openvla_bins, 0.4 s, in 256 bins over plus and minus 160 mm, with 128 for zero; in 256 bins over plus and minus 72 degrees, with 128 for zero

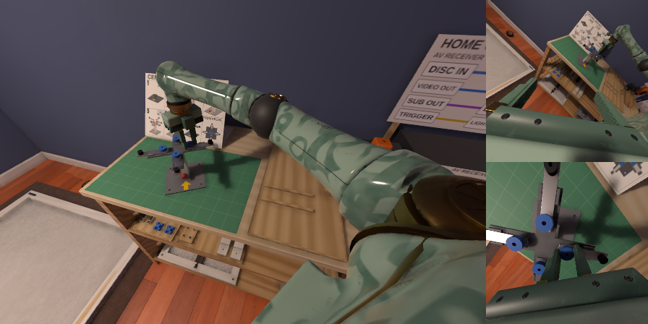R -185 -67 624, 0 73 68, 76 -44 48, 25. L -421 260 36, 1 -23 97, 93 -35 -9, 110. Base. Head -40 43. Camera 533, 0 -74 -68

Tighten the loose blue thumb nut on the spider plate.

128 128 128 128 190 187 0 128 128 128 128 128 128 255 128 128 128 128 128
